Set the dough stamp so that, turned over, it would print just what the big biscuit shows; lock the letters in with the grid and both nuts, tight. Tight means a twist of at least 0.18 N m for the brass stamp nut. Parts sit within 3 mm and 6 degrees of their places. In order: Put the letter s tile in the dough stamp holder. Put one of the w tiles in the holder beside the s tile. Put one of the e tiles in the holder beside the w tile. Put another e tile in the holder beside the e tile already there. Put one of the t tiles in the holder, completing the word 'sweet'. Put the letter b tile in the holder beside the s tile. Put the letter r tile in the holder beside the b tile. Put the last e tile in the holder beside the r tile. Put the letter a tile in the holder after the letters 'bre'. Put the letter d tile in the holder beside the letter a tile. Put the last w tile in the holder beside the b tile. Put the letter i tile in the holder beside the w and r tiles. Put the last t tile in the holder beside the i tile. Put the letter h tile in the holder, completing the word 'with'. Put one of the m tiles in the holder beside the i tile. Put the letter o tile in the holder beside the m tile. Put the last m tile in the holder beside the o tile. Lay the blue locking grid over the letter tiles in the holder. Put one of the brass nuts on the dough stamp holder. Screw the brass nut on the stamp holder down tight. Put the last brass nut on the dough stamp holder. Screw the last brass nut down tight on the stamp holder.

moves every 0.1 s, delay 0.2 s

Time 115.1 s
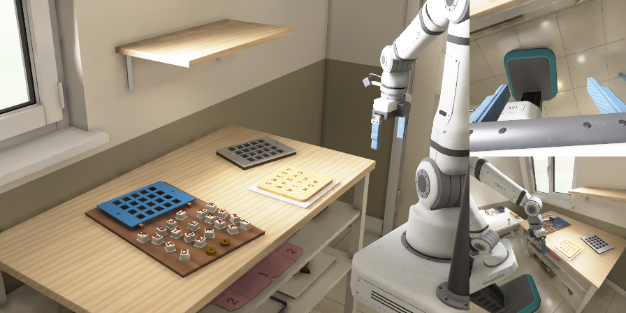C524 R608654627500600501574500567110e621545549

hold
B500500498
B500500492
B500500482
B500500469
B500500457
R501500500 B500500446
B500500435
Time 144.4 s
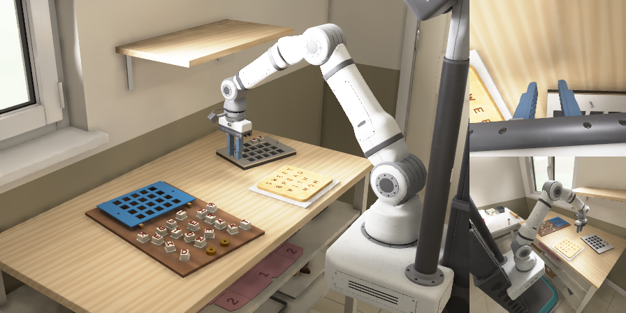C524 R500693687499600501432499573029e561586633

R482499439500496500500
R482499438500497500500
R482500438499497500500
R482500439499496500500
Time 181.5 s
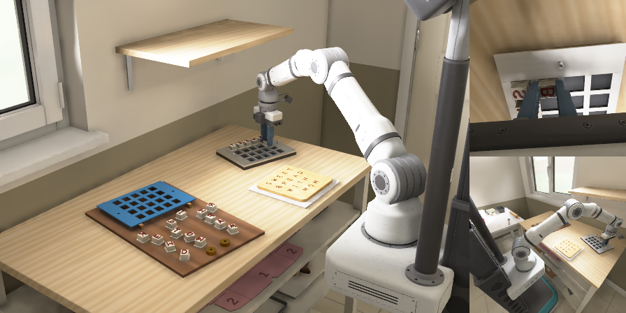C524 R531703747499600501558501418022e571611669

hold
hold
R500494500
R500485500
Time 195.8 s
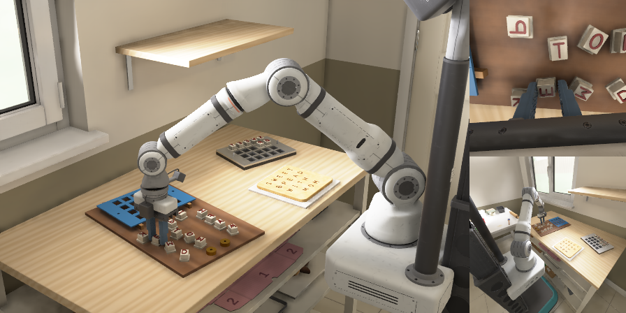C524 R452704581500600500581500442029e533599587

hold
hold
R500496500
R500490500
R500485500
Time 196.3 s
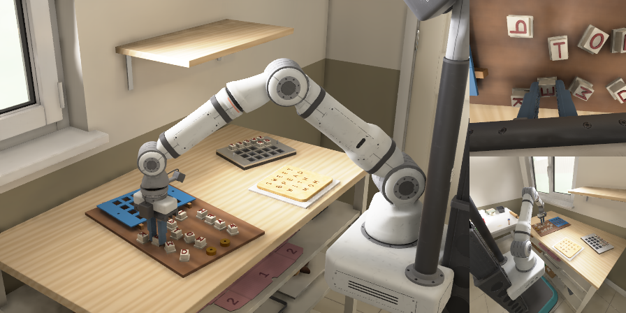C524 R452704581500600500581500442022e533599587

R500481500
R502483505500498500500
R506487514500493500500
R512490527500487500500
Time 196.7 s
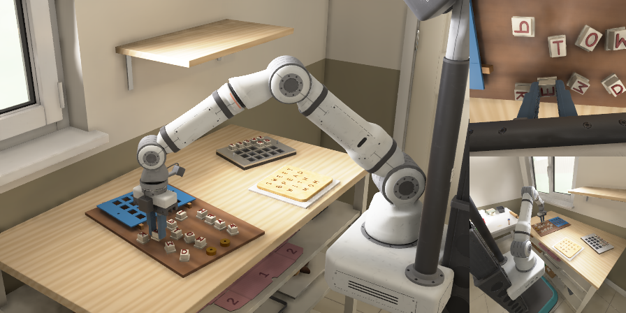C524 R452697581499600500581500442022e535597588

R516490539500480500500
R520491548500475499500
R523493555500472499500
R524495558500470500500
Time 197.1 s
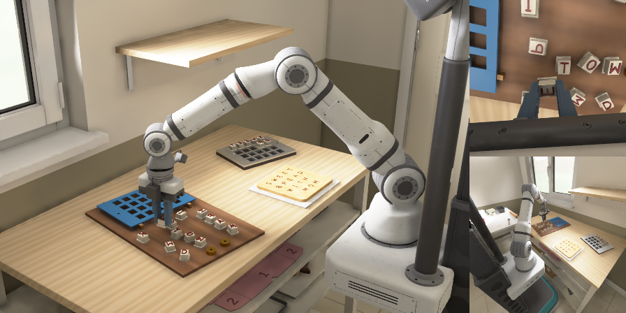C524 R457693593499600500592501461022e541591595

R525497559500469500500
R525498559500469500500
R525499559501470500500
R525499559501470500500
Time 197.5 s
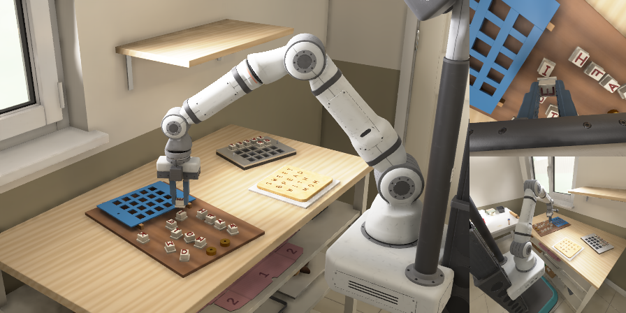C524 R467692616499600499600501501022e547586605

R524499559500469500500
R524500559500469499500
R524500559500469499500
R525500559501469500500
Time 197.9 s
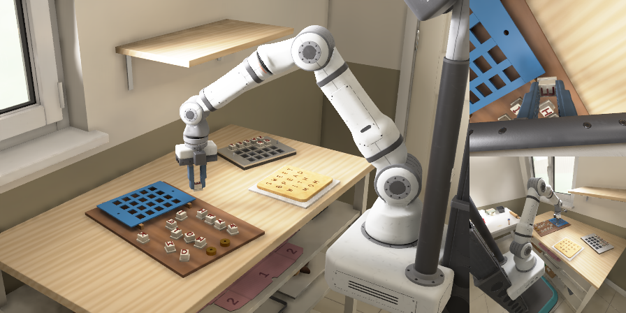C524 R477691640499600499590501543022e553584615

R524500559501469500500
R524500559500469500500
R524500559500469500500
R525500559500469500500
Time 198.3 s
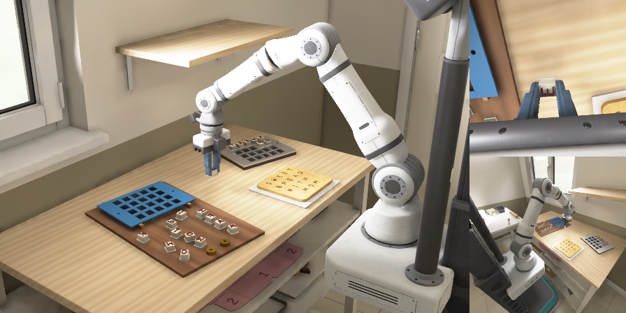C524 R487691665499600500564501577022e557585626

R525499559501469500500
R524500559501469500500
R524501559501470500500
R524501559500470500500
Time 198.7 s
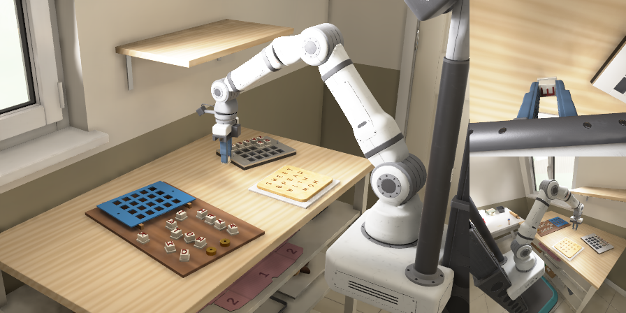C524 R498691689499600500526500597022e560589637

R524502559500469500500
R524504559501469500500
R524506559501469500500
R522507554501472500500
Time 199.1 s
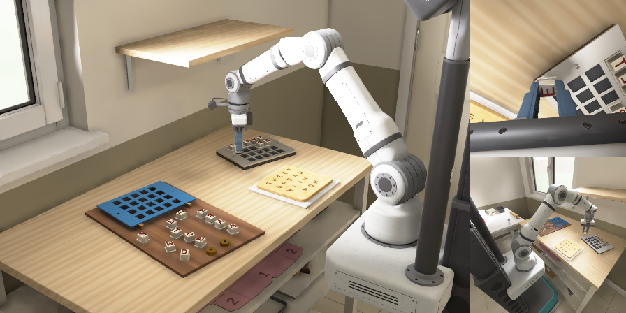C524 R508692713499600499483500599022e563596650

R519509545500476500500
R514508532501483500500
R509506520501489500500
R504503510501494500500
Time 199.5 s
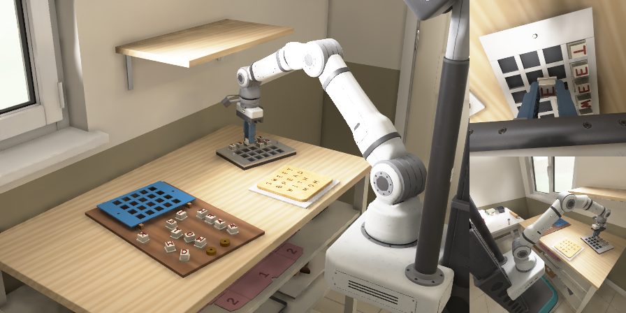C524 R516695733499600500448500586022e565605661

hold
R500500500500500500500
hold
hold
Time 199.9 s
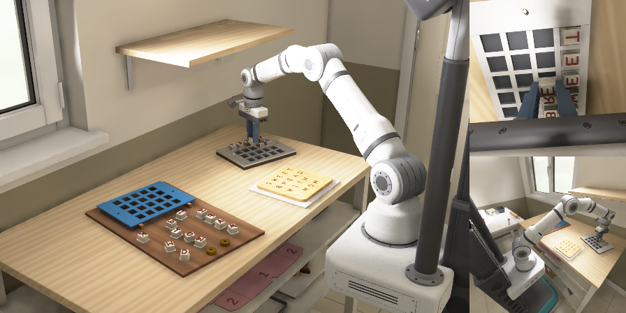C524 R518697737499600501442499582022e565607663

R500506500
R500513500
R500515500
R500512500
R501508500
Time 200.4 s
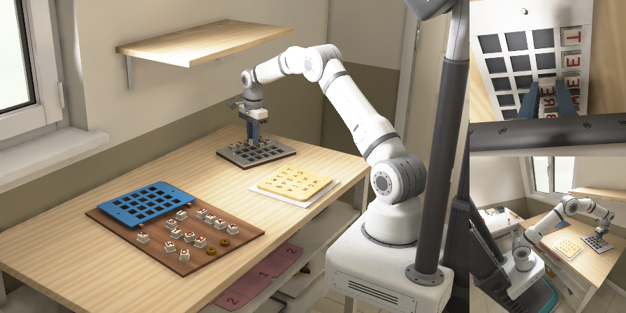C524 R518700737499600501442499582022e564608664

R501507500
hold
hold
R499501500500500500510
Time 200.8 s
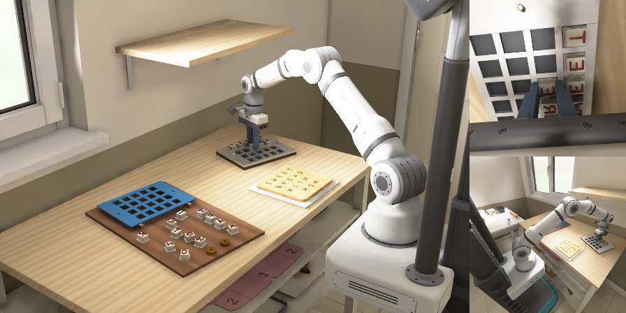C524 R518703737499600501442499582022e564609664

R499501500500500500507
hold
hold
R500498500
R501490500
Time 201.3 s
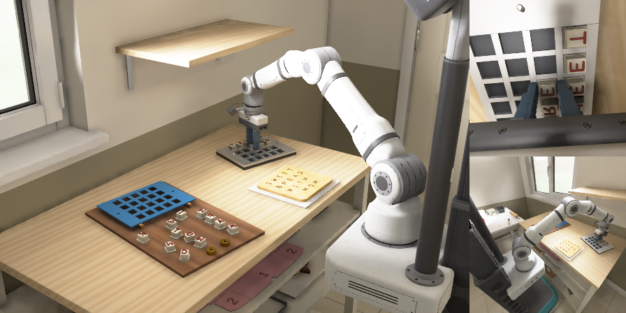C524 R518704738499600501442499582029e564610664

R500481498
R498480489
R496486477500499500500
R493490463
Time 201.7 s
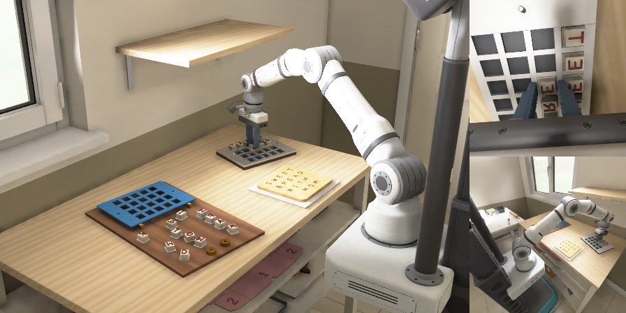C524 R518699737499600501442499582029e565606662

R492489451500499500500
R490491440500499500500
R489494435500498500500
R488497433
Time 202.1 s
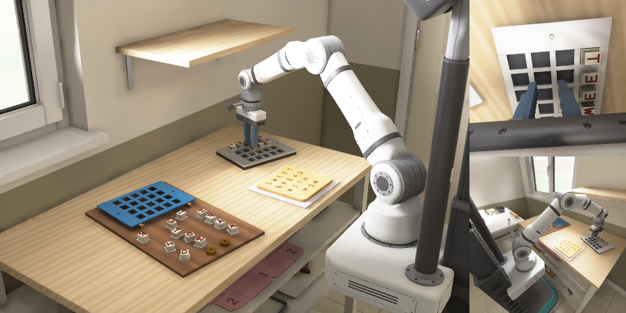C524 R515695721499600501441499581029e565595650

R488498433499498500500
R488499433499498500500
R488499433
R487499433500498500500
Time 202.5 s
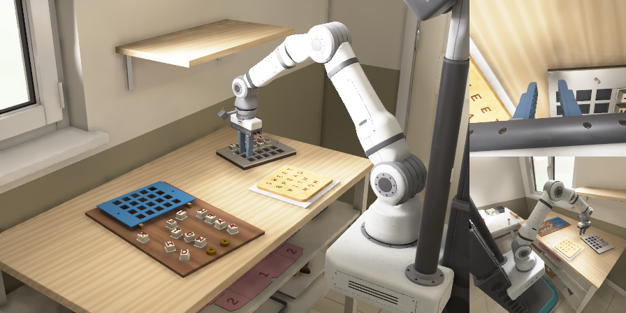C524 R510694693499600501439499579029e565584635

R488499433
R488499433499498500500
R488499434499498500500
R488500434
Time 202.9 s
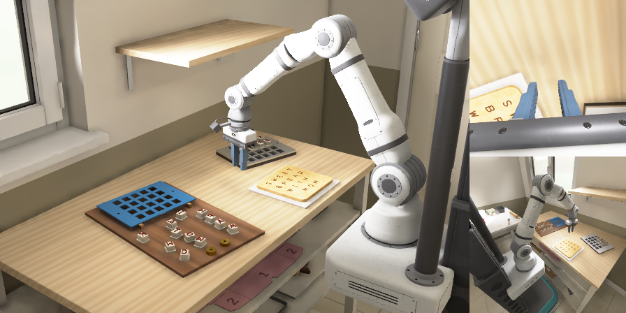C524 R504693666499600501438498578029e566578621

R488500433499498500500
R487500433
R487501433499498500500
R487503433
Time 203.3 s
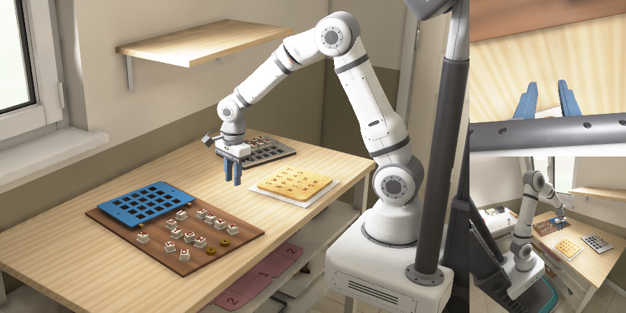C524 R499693639499600501435499576029e566576610

R488506435500498500500
R489509444
R491510455
R494508471
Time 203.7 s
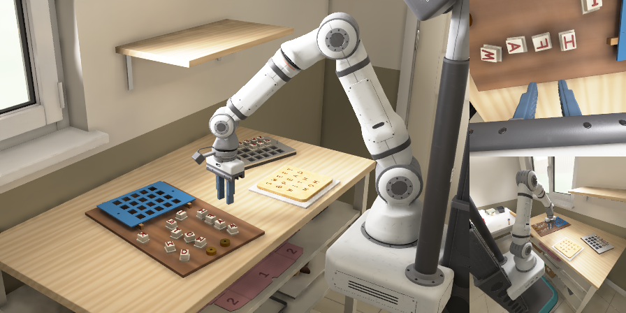C524 R494695612499600501434499575029e563576600

R496505483499499501500
R498503493
hold
hold
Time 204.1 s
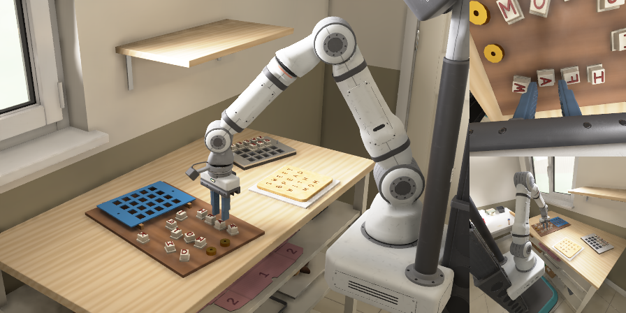C524 R492698601499600500433499574029e561577596

hold
hold
R500507500
R500514500
R500515500
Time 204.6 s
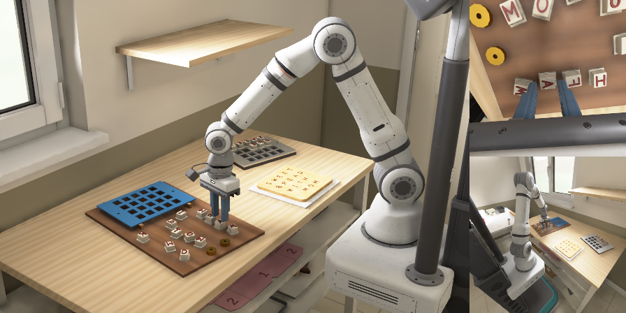C524 R492698601499600500433499574029e560577597

R500510500
R500505500
hold
hold
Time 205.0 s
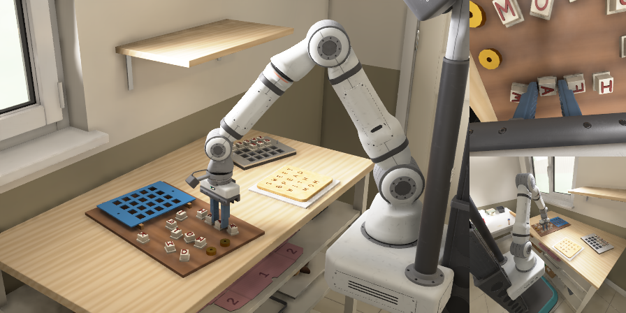C524 R492704601499600500433499574029e557579597

hold
R500500500499500500471
hold
R500500500500500500500
hold
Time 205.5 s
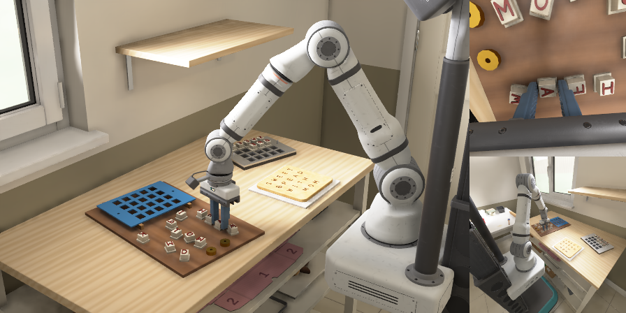C524 R492704601499600499433500574025e557579597

hold
hold
R500496500
R500491500
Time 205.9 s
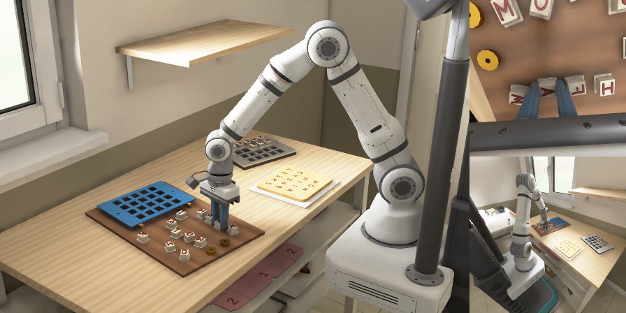C524 R492704601499600500433499574022e557579597

R500485500
R500481500
R501482506
R503486515
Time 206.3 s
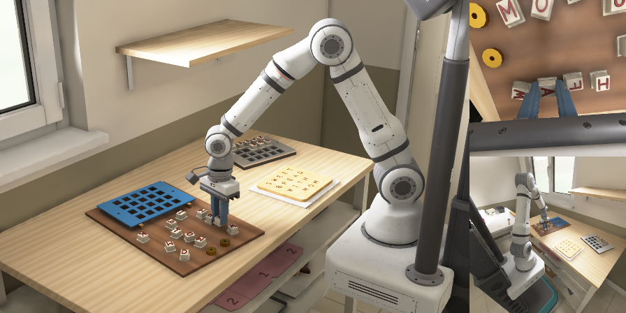C524 R492699601499600500433499574022e560577597

R505489529500501500500
R506490542
R507491553500502500500
R508494560
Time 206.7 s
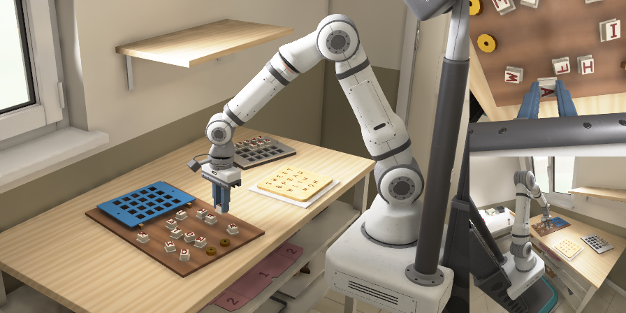C524 R493693611498600500434499575022e565575601

R509496564
R510498565501502500500
R510499565
R509499565501502499500
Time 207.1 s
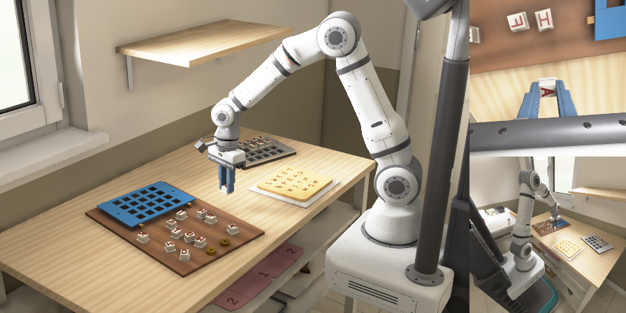C524 R497692637498600499435500576022e566576610

R509500565
R508500565501502500500
R509500564501502500500
R509500564501502500500
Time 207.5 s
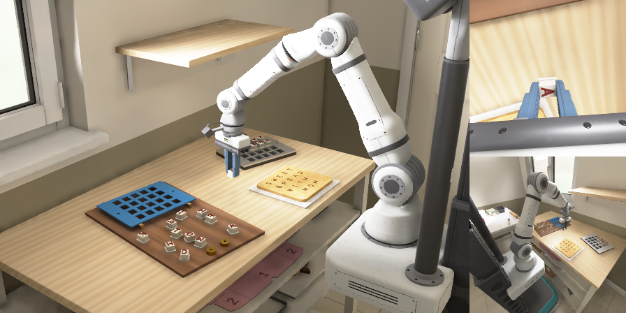C524 R501691663499600500437499578022e565579622

R509501565
R509500565500502500500
R509500565
R509501564501502500500
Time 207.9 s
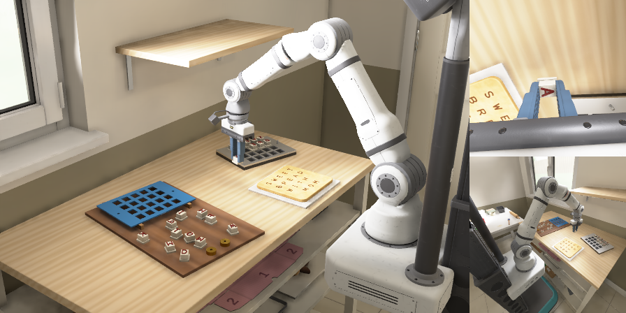C524 R505691690499600500439500579022e564585635

R509503564501502500500
R509505564501502500500
R508507560
R506510550501501500500
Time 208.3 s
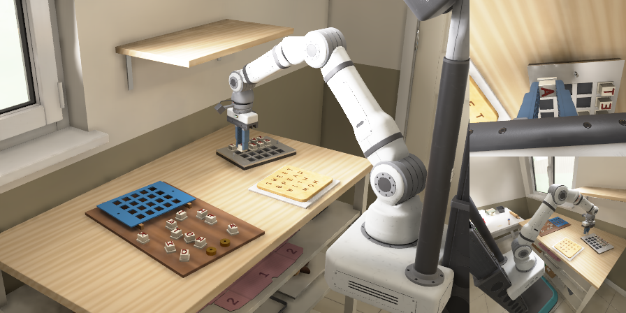C524 R509692716499600500441499581022e563596650

R505509535
R503507521501501500500
R501503511
hold
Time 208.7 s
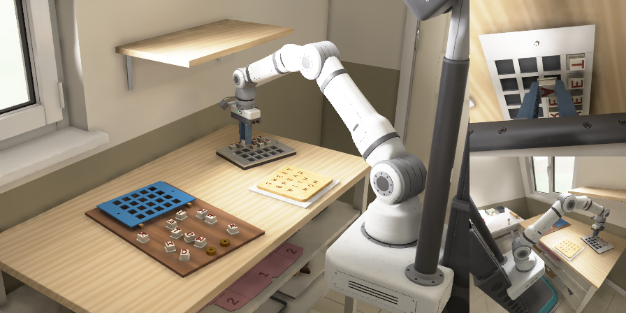C524 R511696732499600501442499581022e562605660

R500500501500500500500
hold
hold
R500506500
R500513499
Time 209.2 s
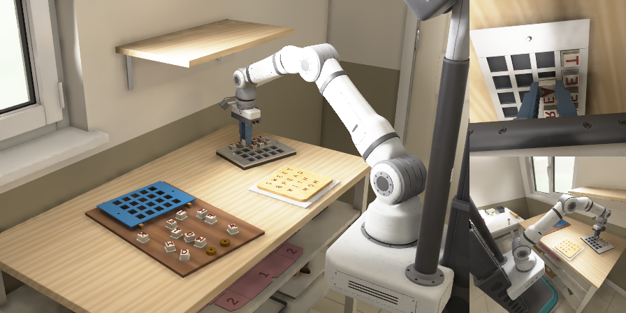C524 R511696733499600501442499582022e562606661

R500516500
R500513500
R500509500
R500506500
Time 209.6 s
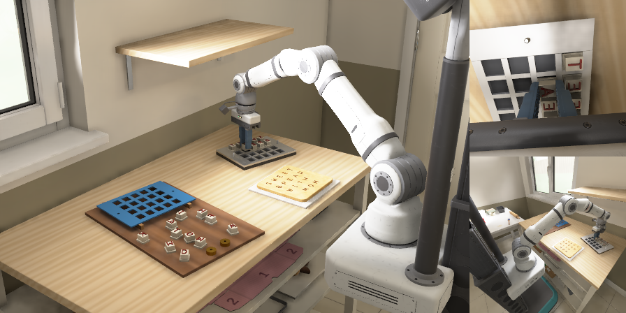C524 R511702733499600501442499582022e561608662

R500505500
hold
hold
R500501500500500500510
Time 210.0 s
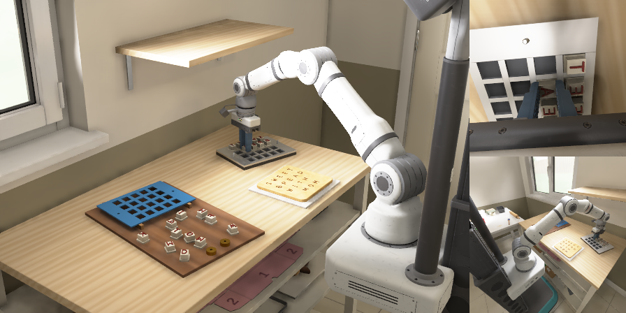C524 R511703733499600501442499582022e561609662

R500501500500500500507
hold
hold
R500494500
R500485500
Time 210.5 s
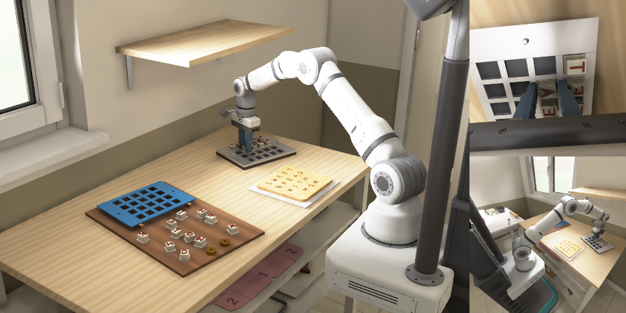C524 R511704733499600501442499582029e561609662

R499480494
R497484485500502500500
R494490471500503500500
R490491458500504500500
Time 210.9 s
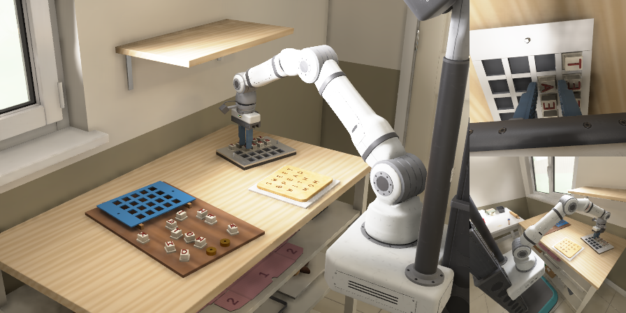C524 R511698731499600501442499582029e562605659

R488490447500505500500
R486492440500506500500
R486495437500507500500
R485496436500507500500
